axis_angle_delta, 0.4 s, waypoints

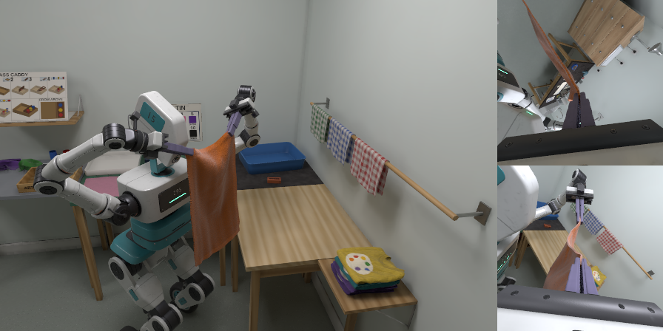R 346 -121 549, 31 86 -42, 88 -9 47, 3. L 348 113 549, 29 -86 -41, 88 7 47, 3. Base. Camera 1100 -905 1024, -49 75 -44, 83 55 2

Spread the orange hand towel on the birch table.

right rotation: 0.29 -0.53 0.79 0.1; gripper: 0.0
left position: 0.0 0.0 0.0; gripper: 0.5
base: 0.0 0.0 14.4
